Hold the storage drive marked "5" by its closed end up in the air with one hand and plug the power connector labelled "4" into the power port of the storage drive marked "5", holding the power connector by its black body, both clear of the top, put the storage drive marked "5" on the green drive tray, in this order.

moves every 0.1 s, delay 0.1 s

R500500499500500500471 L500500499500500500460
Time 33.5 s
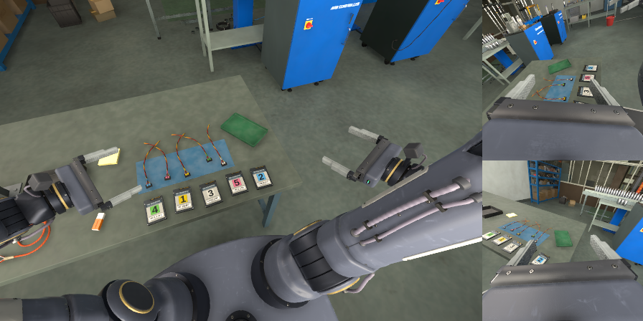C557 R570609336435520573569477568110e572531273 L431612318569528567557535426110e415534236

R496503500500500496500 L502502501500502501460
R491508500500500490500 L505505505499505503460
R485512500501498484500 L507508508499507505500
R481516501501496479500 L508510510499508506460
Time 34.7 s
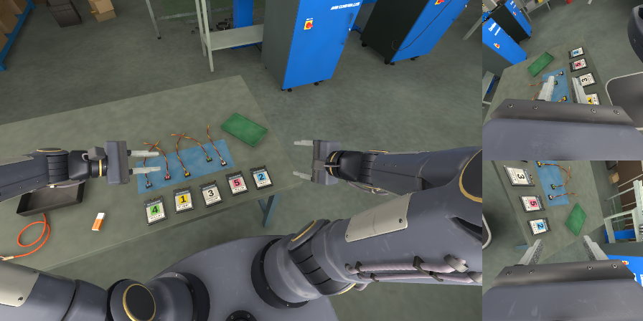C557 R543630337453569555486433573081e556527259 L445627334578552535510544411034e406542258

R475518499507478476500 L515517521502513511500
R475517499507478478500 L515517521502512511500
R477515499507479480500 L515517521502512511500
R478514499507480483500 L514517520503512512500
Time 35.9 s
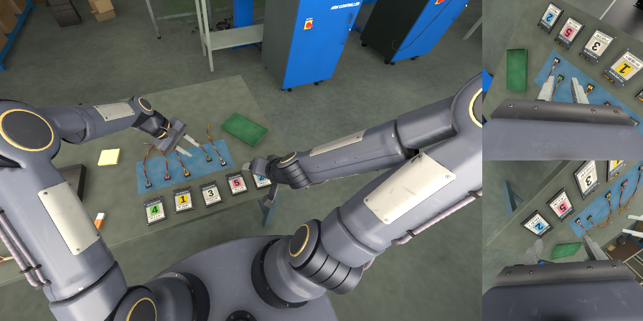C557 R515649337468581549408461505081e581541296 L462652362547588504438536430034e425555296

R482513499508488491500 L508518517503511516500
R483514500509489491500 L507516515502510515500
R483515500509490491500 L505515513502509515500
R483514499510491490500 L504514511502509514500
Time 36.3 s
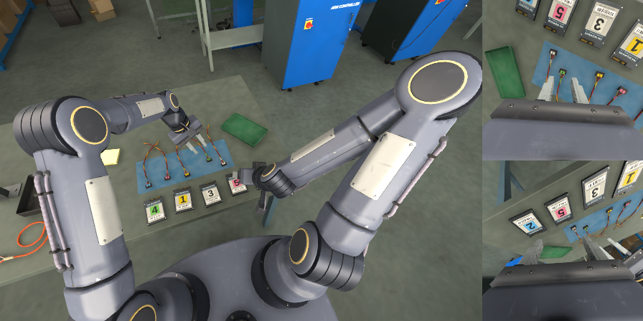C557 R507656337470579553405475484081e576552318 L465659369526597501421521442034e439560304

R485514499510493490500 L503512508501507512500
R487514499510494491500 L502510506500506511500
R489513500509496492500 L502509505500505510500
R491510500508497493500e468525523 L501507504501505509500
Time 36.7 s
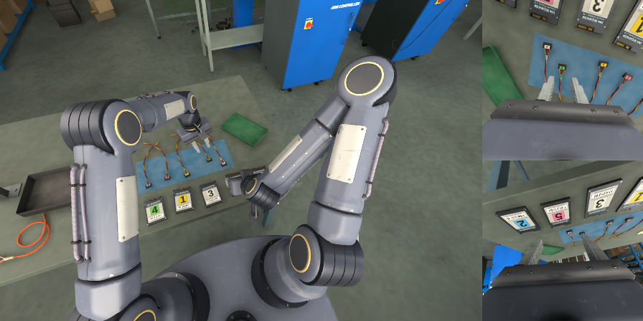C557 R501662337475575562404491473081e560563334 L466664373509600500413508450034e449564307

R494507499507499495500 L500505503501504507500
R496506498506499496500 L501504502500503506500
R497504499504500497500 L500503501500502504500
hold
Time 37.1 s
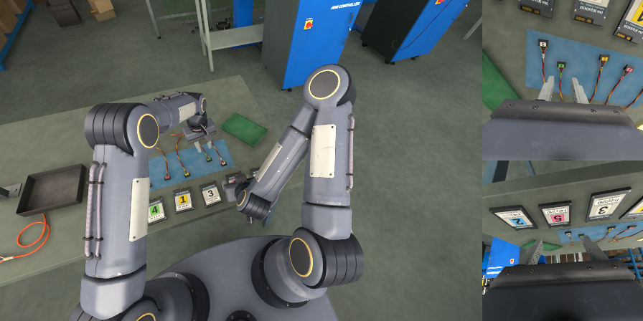C557 R499665337479570568404500471081e550571339 L467666374500600500411500455034e454566309

hold
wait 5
L500499498
hold
hold
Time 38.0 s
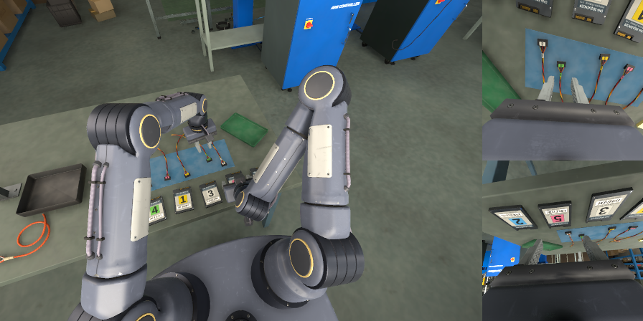C557 R499665337480570568404500471081e549571339 L467666374500600500411500455034e454566309

R500500499
R501505499500499500500 L500504499
R502511499 L501511498
R503516500500499500500 L502517498500499500500
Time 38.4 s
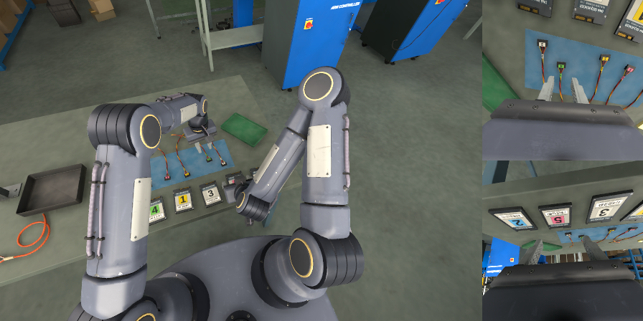C557 R500668337479571568404500470081e549573341 L467669374500600500411500455034e454567309

R504519500500499499500 L502519498
R504521499500498499500 L502521498
R503521499e501525510 L502520498500499500500
R502519499 L502519498
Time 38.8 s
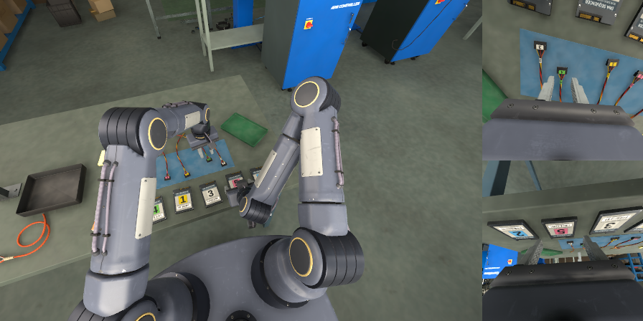C557 R501676337478571567405501468081e548583345 L468678373500600500411500454034e455572312

R501516499 L501515499
R501512499 L500511499501500500500
R500508499 L500507499
L500504499
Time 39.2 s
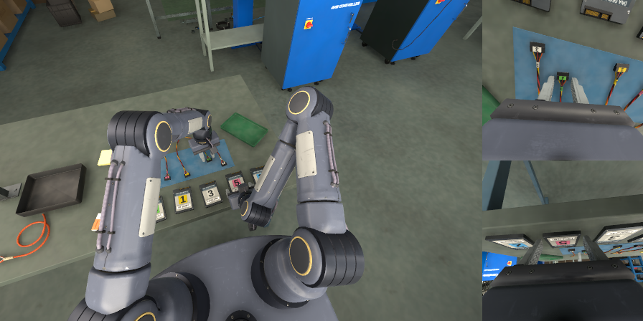C557 R502682337478571567405501468081e547590347 L468683373500600500412500453034e456575313

L500501499
R500499499
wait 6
R499499499500500500460 L500499499500500500467
R499499499500500500460
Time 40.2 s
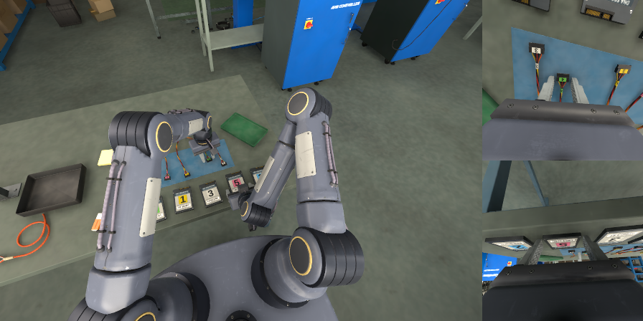C557 R502682337478571567405500468081e547590347 L468683373500600500412500453034e456575313

R500499499500500500460
R500499499500500500460
R500499499500500500490
R500499499500500500490
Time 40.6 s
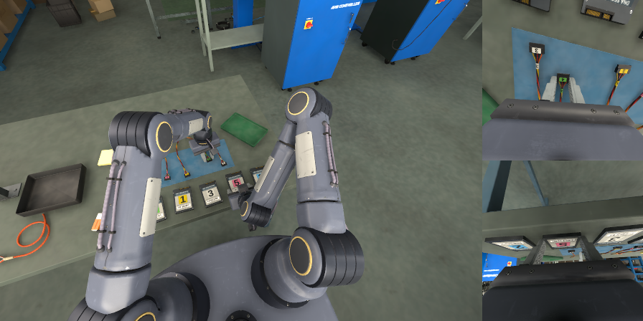C557 R501682337478571567405500468069e547589347 L468683373500600500412500453023e456575313

R500500499500500500490
hold
R499495501 L499494499
R498486505 L499484499
R496475510500499500500 L500472500
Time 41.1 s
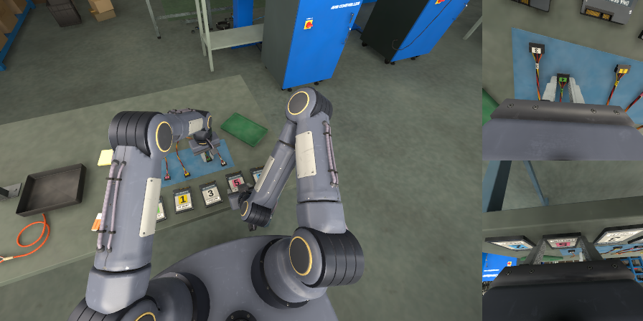C557 R501681338478571567405500468069e548585346 L468682373500600500412500453023e456573312

R494467513e518458482 L501464500
R490460516501497501500 L502456503501499501500
R485455516503494501500 L504451507502498501500
R480452515504492502500 L505449511503497501500
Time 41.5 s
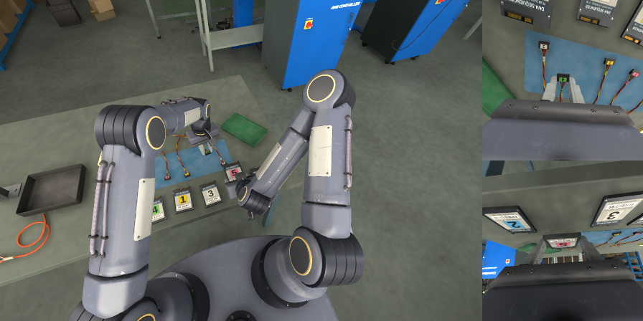C557 R498666344475570567406500465069e556565335 L469666375499600501412500453023e456565307

R477453513504491502500 L505451511503497502500
R478458510503491502500e515468468 L506458508503498502500
R481464508503492502500 L507465504503498502500
R486473506503493501500 L508474500
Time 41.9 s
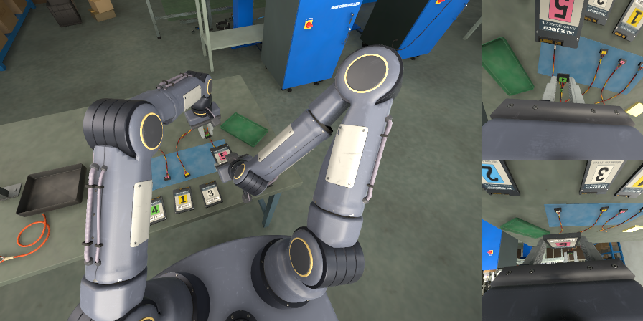C557 R489647350465566566412500453069e562550321 L472646379497600506414500449023e458559303

R490481504502495501500 L507483496501499501500
R494488502 L505490495
hold
hold
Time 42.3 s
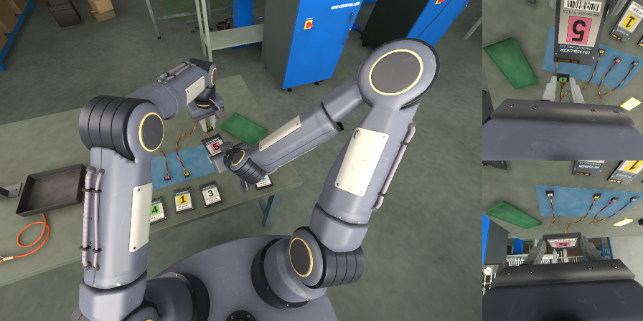C557 R485640352460565565414500448069e563546317 L474639378495600507414500448023e459557301

hold
L500500499501500500500
hold
R499499499
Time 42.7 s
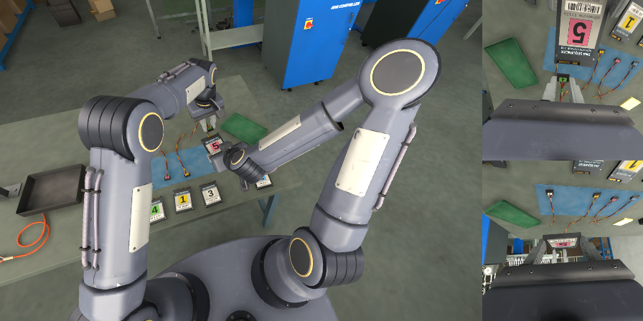C557 R485640352460565565414500448069e563546317 L474640378495600508414500448023e460557301

hold
hold
hold
hold
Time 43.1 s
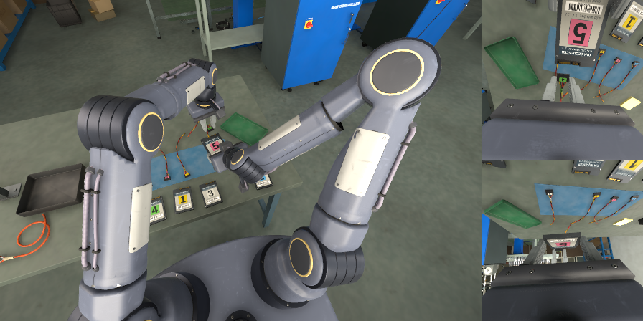C557 R485640352460565565414500448069e563546317 L474640378495600508415500448023e460557301

hold
hold
hold
hold
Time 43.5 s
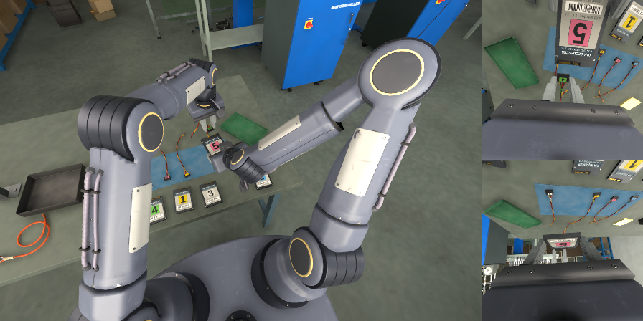C557 R485640352460565565414500448069e563546317 L474640378495600508415500448023e460557301

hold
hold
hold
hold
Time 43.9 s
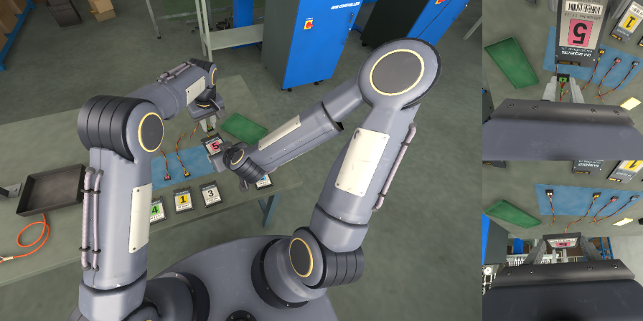C557 R485640352460565565414500448069e563546317 L474640378495600508415500448023e460557301

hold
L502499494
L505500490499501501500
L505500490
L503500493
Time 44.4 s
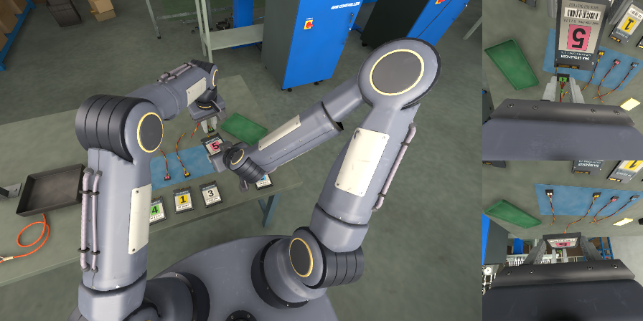C557 R485640352460565565414500448069e563546317 L476640376494600507414499449023e460555300

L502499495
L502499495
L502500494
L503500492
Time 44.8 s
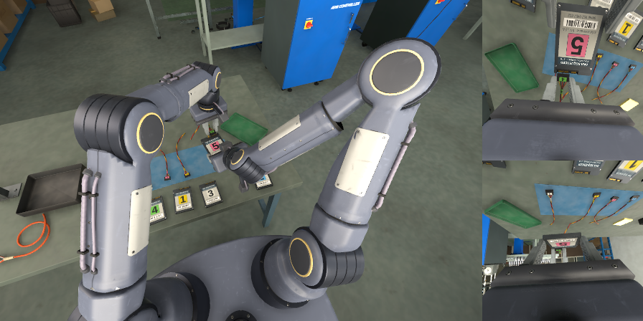C557 R485640352460565565414500448069e563546317 L477640374494600507414499449023e461554298

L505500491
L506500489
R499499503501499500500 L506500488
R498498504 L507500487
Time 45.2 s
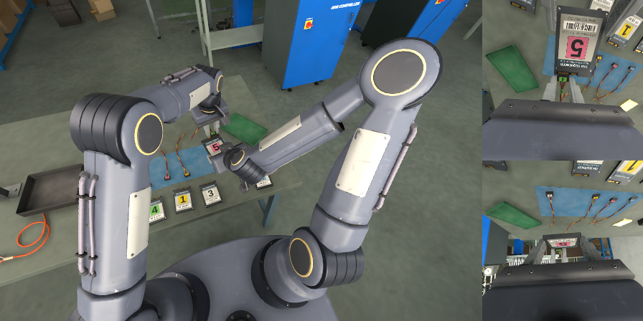C557 R486640351461565565414499448069e563546316 L478640372494599509414499449023e461552297

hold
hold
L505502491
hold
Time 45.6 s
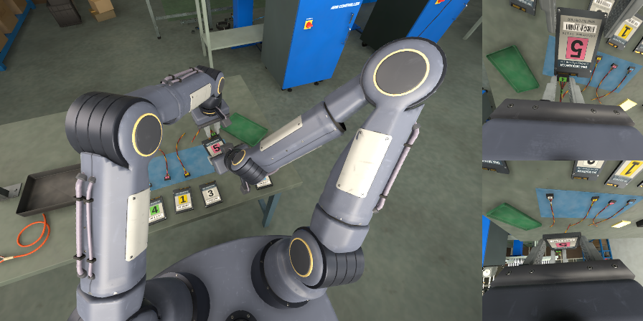C557 R486641350461566564415500448069e563545316 L478640371493599510414499449023e462552296

L505502491
hold
L504501493
L502500496498500499500
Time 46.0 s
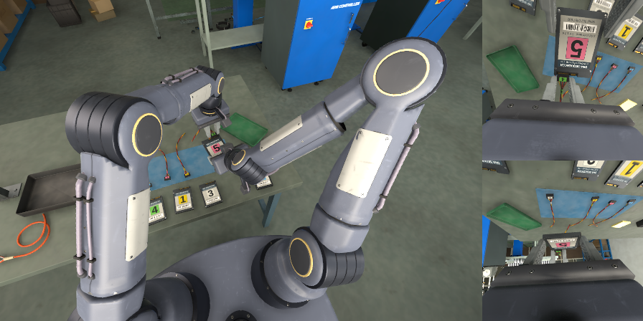C557 R486641350461566564415499448069e563545316 L478640371493599510414499449023e462552296

L501499498
L500499500497501498500
L500499500495501497500
L499499501494501497500
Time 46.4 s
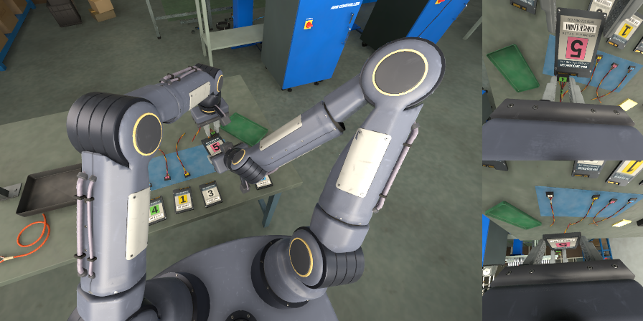C557 R485640351460565564415500448069e563546316 L478639373495600507414499449023e460554298

L499499500494501496500
R499499500 L499500500494500496500
L499500499496500497500
hold
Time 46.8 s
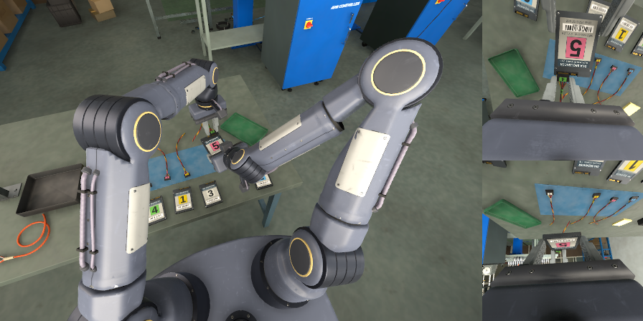C557 R485640352460565565415500448069e563546317 L477639373500600499414499450023e458557302

hold
hold
L500500497499500500500
L501501496498500499500
L503501494497500499500
